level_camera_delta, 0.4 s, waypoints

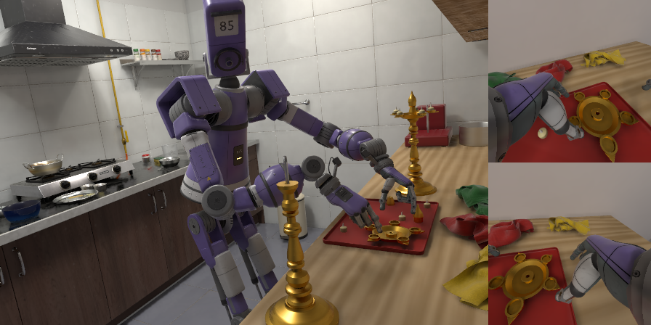R 303 424 1022, 39 89 22, 43 3 -90, 52, tips 15 1 124, 15 93 125, 7 43 75, -10 40 66. L 439 431 1138, -29 89 -35, -82 -4 57, 51, tips 16 -1 125, 15 -92 126, 6 -43 74, -10 -41 66. Base. Camera 505, -2 19 98, 99 12 0

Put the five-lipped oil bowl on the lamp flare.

R529507519501492500499t500501501i500500500m500500500r500500500 L500500500500500500501t500500500i500500500m500500500r500500500 B500500500
